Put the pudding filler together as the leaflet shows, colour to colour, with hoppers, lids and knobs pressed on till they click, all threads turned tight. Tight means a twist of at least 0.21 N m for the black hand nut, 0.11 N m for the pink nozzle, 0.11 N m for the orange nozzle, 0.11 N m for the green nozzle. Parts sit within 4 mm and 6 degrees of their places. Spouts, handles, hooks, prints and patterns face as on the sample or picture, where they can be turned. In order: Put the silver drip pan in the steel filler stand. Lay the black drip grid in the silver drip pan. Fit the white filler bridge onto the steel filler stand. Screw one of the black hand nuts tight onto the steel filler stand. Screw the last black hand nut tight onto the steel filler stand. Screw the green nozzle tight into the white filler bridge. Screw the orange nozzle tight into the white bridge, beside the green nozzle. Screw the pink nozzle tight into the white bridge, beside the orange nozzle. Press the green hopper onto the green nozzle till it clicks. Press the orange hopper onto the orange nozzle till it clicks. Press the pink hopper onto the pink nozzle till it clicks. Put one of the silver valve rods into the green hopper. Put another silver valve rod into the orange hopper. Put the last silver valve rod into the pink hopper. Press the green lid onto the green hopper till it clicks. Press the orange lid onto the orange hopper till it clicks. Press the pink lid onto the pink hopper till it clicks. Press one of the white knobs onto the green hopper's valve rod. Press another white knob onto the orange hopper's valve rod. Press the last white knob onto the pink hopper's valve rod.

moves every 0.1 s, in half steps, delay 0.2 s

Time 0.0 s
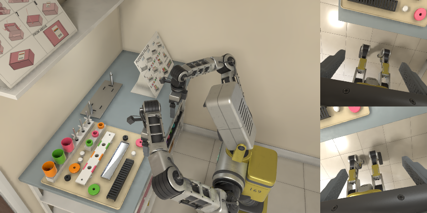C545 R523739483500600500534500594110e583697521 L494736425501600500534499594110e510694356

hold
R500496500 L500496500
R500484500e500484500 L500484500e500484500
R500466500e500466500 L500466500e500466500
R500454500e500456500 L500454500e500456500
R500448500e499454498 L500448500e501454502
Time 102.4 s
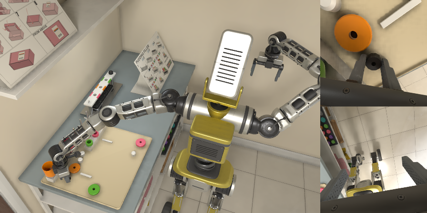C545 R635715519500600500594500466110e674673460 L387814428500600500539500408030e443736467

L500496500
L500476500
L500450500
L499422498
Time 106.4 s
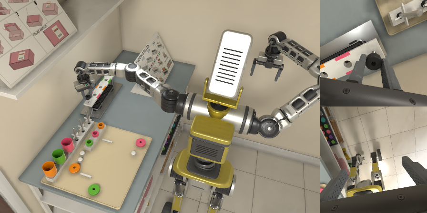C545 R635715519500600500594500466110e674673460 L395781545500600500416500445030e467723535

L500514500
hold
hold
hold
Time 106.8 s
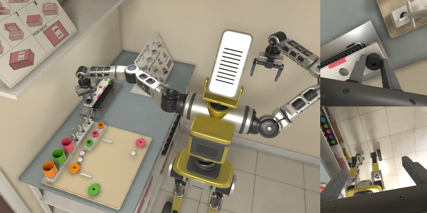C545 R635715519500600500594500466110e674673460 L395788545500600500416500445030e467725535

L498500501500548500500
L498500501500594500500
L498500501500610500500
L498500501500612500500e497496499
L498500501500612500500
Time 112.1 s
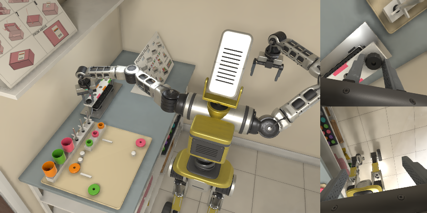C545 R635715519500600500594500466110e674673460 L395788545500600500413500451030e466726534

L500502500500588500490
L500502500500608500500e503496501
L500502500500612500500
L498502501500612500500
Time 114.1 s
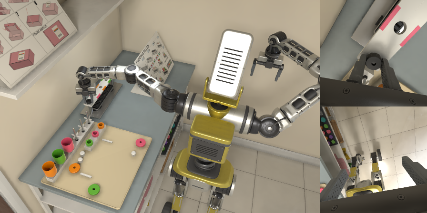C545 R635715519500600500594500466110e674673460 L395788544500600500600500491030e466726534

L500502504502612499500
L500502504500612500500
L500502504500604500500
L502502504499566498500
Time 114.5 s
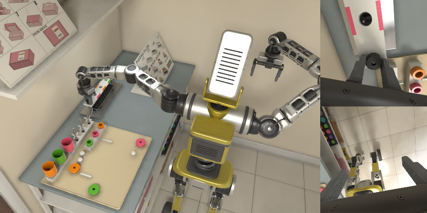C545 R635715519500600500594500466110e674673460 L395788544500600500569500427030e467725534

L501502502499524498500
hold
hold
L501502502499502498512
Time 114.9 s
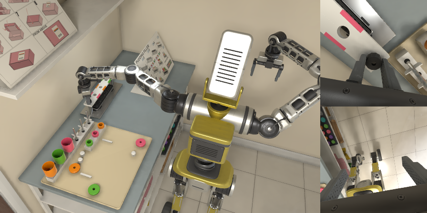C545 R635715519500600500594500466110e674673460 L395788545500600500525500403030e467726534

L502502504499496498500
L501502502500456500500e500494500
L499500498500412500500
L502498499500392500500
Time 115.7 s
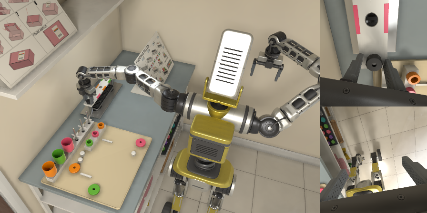C545 R635715519500600500594500466110e674673460 L395788545500600500593500464042e467726534

L500500500500390500500
L500500500500388500500
L500500500500388500500
L500500500500388500500e500496500
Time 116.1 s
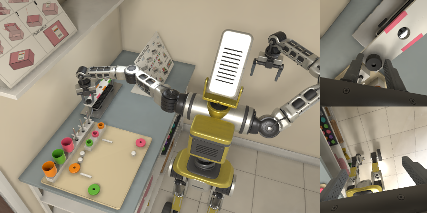C545 R635715519500600500594500466110e674673460 L395789545500600500593500536042e467726534

L500500500500388500500
L500500500500390500500
L500500500500390500500
L500500500500388500500e497496499
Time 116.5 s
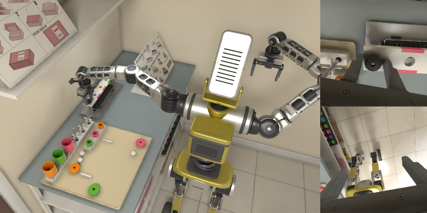C545 R635715519500600500594500466110e674673460 L395788545500600500536500593042e466726534

L500500500500388500500
L500500500500390500500
L500500500500390500500
L500500500500388500500
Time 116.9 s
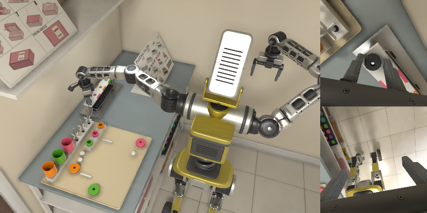C545 R635715519500600500594500466110e674673460 L395788545500600500455500589042e466726534

L500500500501396502460e499496503
L500500500501434502460
L499500503501480502469
L499500503500540500500
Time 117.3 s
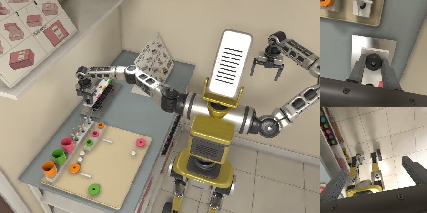C545 R635715519500600500594500466110e674673460 L395788545500600500404500529030e467726534

L499500503500588500500
L499500503500610500500
L499500503500614500500e503496501
L499500503500614500500
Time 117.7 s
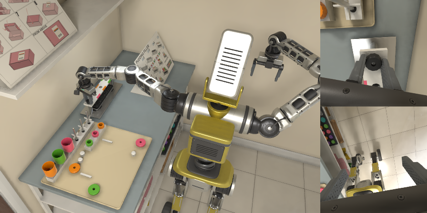C545 R635715519500600500594500466110e674673460 L395788545500600500424500564030e467726534

L499500503502614499500
L499500503500614500500
L499500503500614500500e497496499
L499500503502614499500
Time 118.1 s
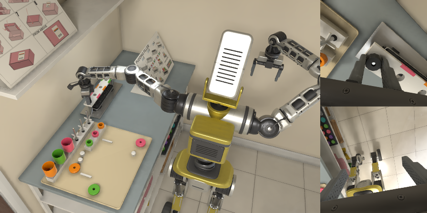C545 R635715519500600500594500466110e674673460 L395789545500600500507500600030e467726534

L499500503500614500500
L499500503500614500500
L499500503502614499500e497494499
L499500503500614500500
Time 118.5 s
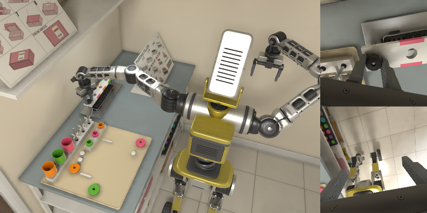C545 R635715519500600500594500466110e674673460 L395789545500600500579500561030e467726534

L499500503500614500500
L499500503500614500500
L499500503500614500500
L499500503500614500500e497496499
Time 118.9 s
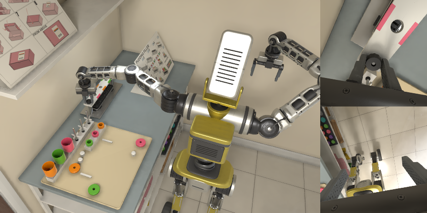C545 R635715519500600500594500466110e674673460 L395789545500600500600500493030e467726535

L499500503499614498500
L499500503499614498500
L499500503500608500512
L499500503500570500500
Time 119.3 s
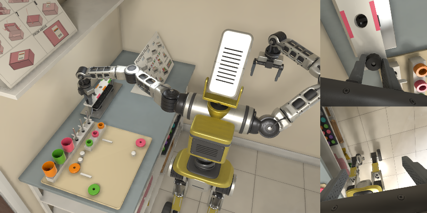C545 R635715519500600500594500466110e674673460 L395789545500600500562500421030e467726534

L498500501500522500500
L499500498500462500500e500494500
L500500500500412500500
L500500500500392500500
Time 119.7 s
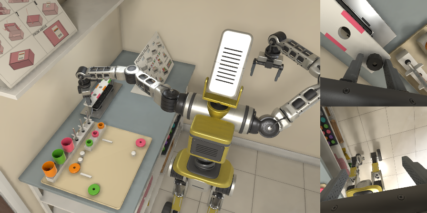C545 R635715519500600500594500466110e674673460 L395789545500600500530500405042e466726534

L500500500500390500500
L502500499500388500500e501496502
L500500500500388500500
L500500500500390500500
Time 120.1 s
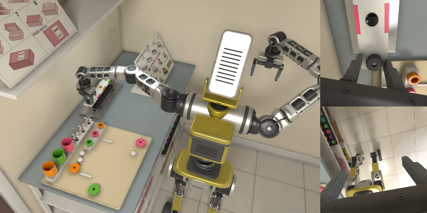C545 R635715519500600500594500466110e674673460 L395789545500600500589500454042e467726534

L500500500500390500500
L500500500500388500500
L500500500500388500500e497496499
L500500500500388500500
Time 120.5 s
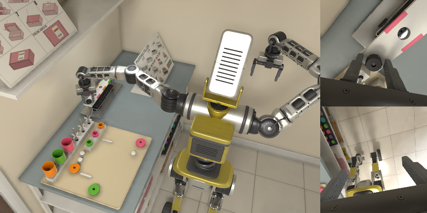C545 R635715519500600500594500466110e674673460 L395789545500600500589500545042e467726534

L500500500502388499500
L500500500500390500500
L500500500500390500500
L500500500500388500500e500496500
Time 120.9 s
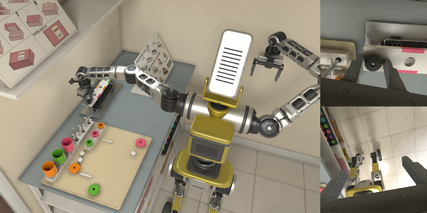C545 R635715519500600500594500466110e674673460 L395789545500600500526500597042e466726534

L500500500500388500500
L500500500500390500500
L500500500500390500500
L500500500500388500500
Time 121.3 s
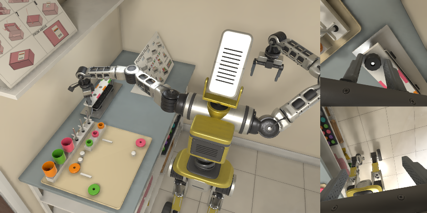C545 R635715519500600500594500466110e674673460 L395789545500600500455500589042e466726534

L500500500500396500460e500494500
L500500500500434500460
L500500500500474500466
hold
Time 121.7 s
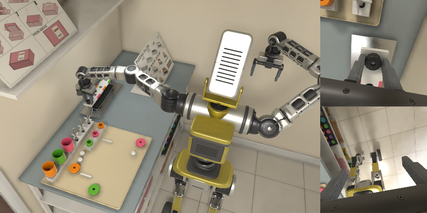C545 R635715519500600500594500466110e674673460 L396789545500600500404500529030e466726534

L498500501501498502500
hold
hold
hold
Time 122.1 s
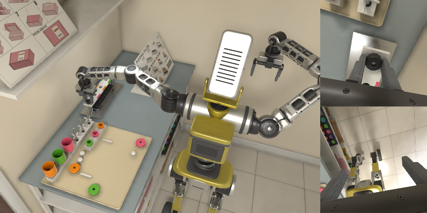C545 R635715519500600500594500466110e674673460 L396789545500600500403500526030e466726534

hold
L498500501500548500500
L498500501500594500500
L498500501501612502500
L498500501500614500500e500496500
L498500501500612500500
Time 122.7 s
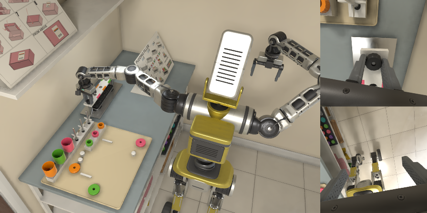C545 R635715519500600500594500466110e674673460 L396789545500600500417500556030e466726534

L496500502502612499500
L496500502502614499500
L496500502501614502500
L497500503501614502500e501494502
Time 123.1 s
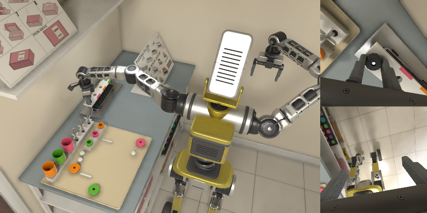C545 R635715519500600500594500466110e674673460 L396789545500600500486500599030e466726534

L497500503503614501500
L497500503502614499500
L497500503502614499500
L497500503502612499500
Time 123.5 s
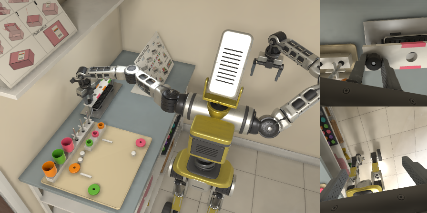C545 R635715519500600500594500466110e674673460 L396789544500600499572500569030e466726534

L497500503502612499500e499494498
L499500503502614499500
L499500503502614499500
L500500504502614499500
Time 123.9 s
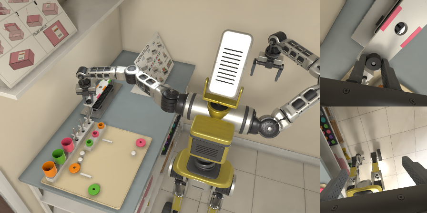C545 R635715519500600500594500466110e674673460 L395789544500600499600500503030e466726534

L500500504501614497500e496496495
L499500503501614497500
L499500503501606497511
L499500503500568500500
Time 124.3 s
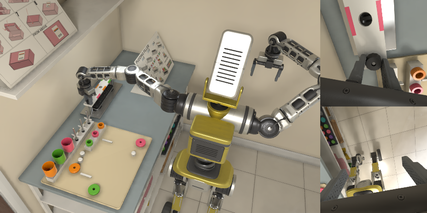C545 R635715519500600500594500466110e674673460 L395789544500600500569500428030e467726534

L501500502500522500500
L502500499500462500500
L502500499500412500500e496494502
L500500500500392500500
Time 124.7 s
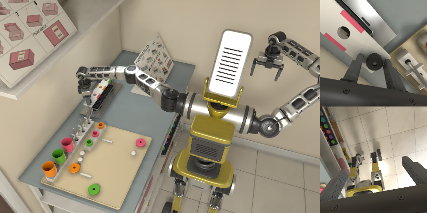C545 R635715519500600500594500466110e674673460 L395789545500600500526500403041e466726534

L500500500500390500500
L500500500500390500500
L501500502500388500500
L500500500500388500500e497496499
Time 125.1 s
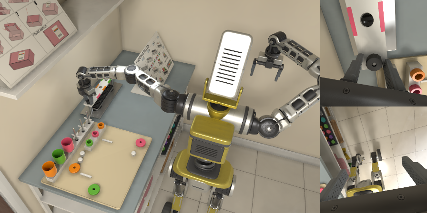C545 R635715519500600500594500466110e674673460 L395789545500600500584500445041e467726534

L500500500500388500500
L500500500500388500500
L500500500500390500500
L500500500500390500500
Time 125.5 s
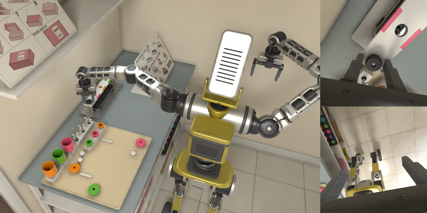C545 R635715519500600500594500466110e674673460 L395789545500600500597500526041e466726534

L500500500500388500500e497496499
L500500500500388500500
L500500500500388500500
L500500500500390500500
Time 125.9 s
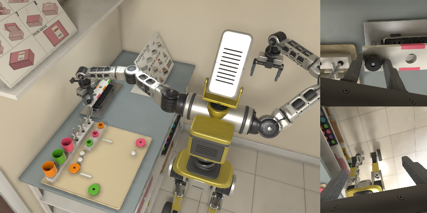C545 R635715519500600500594500466110e674673460 L395789545500600500545500589041e466726534

L500500500500390500500
L500500500500388500500e500494500
L499500498501388502500
L500500500501388502500
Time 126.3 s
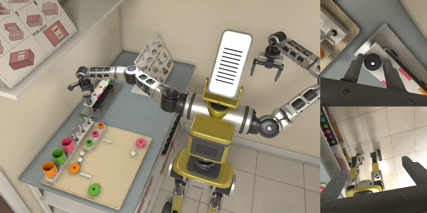C545 R635715519500600500594500466110e674673460 L395789545500600500464500593041e466727534

L500500500500396500460
L500500500500434500460
L500500500500482500467
L498500501500540500500
